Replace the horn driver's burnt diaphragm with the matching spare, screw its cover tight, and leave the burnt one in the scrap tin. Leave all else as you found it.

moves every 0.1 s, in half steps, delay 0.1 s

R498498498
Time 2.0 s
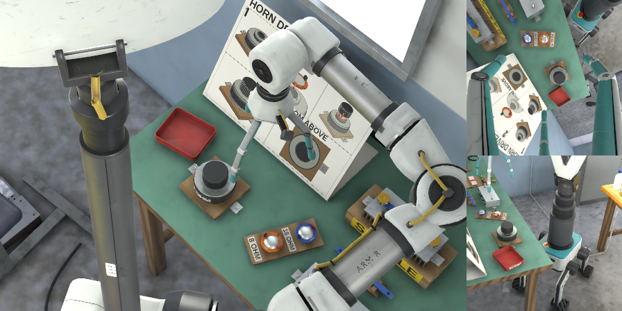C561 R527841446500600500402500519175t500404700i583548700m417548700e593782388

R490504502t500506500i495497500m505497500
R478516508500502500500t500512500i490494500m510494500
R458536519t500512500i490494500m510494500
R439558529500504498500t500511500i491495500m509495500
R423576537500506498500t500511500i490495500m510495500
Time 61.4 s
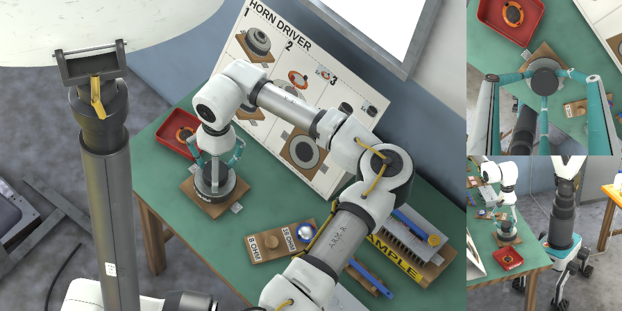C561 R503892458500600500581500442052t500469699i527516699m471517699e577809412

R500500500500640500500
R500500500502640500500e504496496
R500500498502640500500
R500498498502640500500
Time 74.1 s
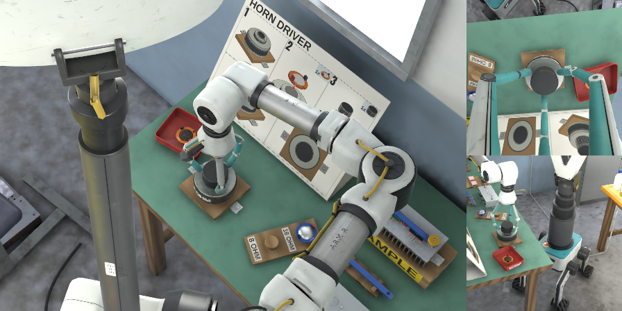C561 R503892458500600501472499596065t500461699i533519700m467520699e578810411

hold
R498498498
R498498498500494500500
hold
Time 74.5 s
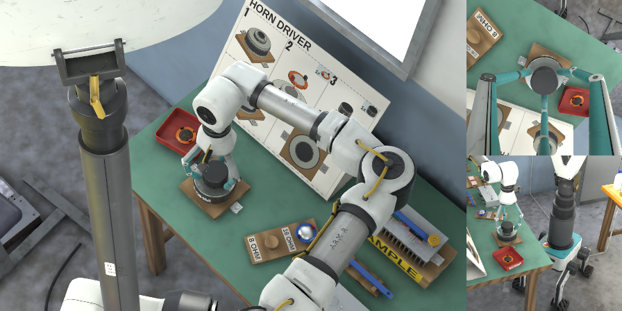C561 R503892458500600501434500575065t500461699i533519700m467520699e578810411

hold
hold
Rt500505500i496497500m504497500
R498498500498502500500
R498498500498506500500i496497500
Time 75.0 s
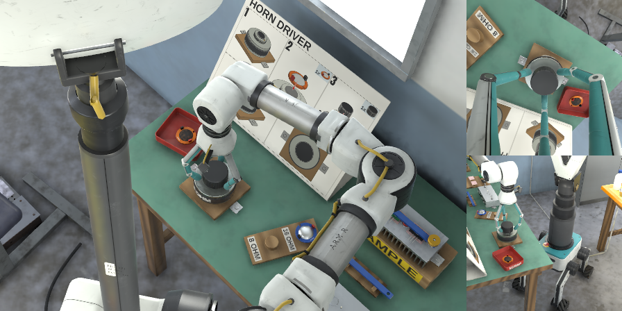C561 R503892458500600501434500575063t500462699i533519700m467520699e578810411

R498498500498514500500t500504500i495498500m504497500
R498498498500552500500t500504500i499500500
R498498498500594500500i494498498m504497499e500496500
R498498498500626500500t500513497i482490495m516490496
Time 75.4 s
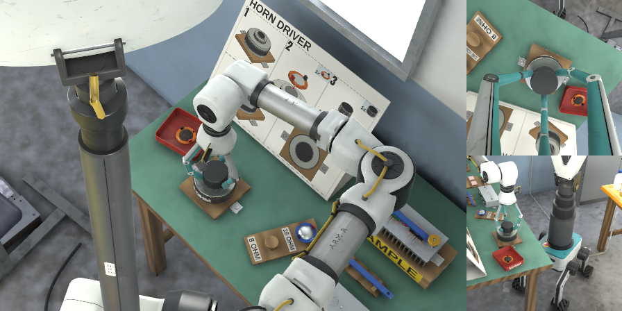C561 R503892458500600499441500581055t500467700i530516700m471517700e578810412

R498498498500640498500t500522494i470484491m528484491
R498498498500644498500t500525493i467482489m532482489
R498496500500644498500t500524493m531482489
R498496500502644500500
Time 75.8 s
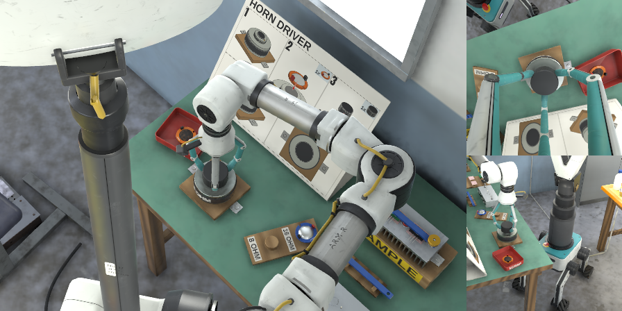C561 R503892458500600499512501599052t500469699i529516699m472517699e578809412

R498496500502646500500e502496498
R498496500502646500500
R498496500500646500500
R498496500500646500500
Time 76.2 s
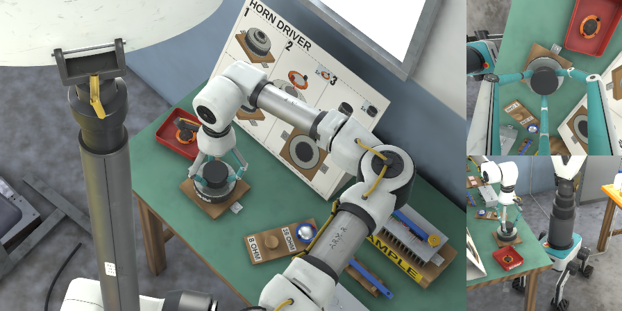C561 R503892458500600500581500558052t500469699i529515699m472517699e578809412

R498496498500646500500e502496498
R498496498500646500500
R498496498500644500500
R500496498500644500500
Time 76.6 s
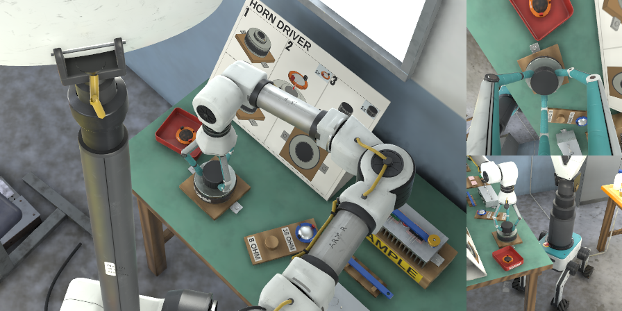C561 R503892458500600500598500479052t500469699i529515699m472517699e578809412

R500496498500646498500
R498496498500646498500e500496500
R498496498500646500500
R498496498500644500500
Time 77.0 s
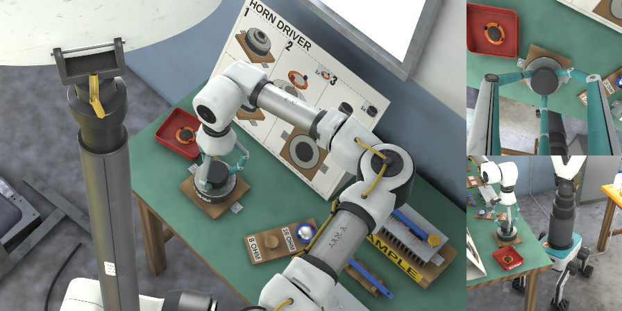C561 R503893458500600500550500413052t500469699i529515699m472516699e578808412

R498496496500644500500i467484489m531482489
R498496496500646498500e500494500
R498496496500646498500
R498496498500646500500
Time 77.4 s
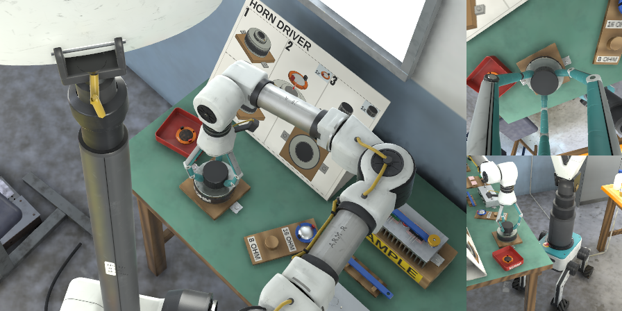C561 R503893458500600500470500405052t500469699i528516699m472516699e578808412

R496496498500644500500
R496496498500644500500e500494500
R496496498500646498500
R496496498500646498500
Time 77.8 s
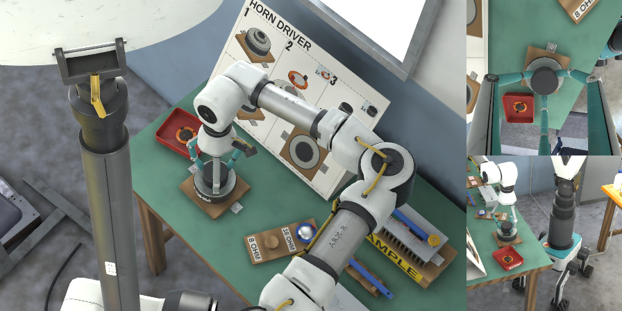C561 R503893458500600500409500458052t500469699i528516699m472516699e578807412

R496496498500638500500
R496496498500598500500m532483489
R496496498500554500500
hold
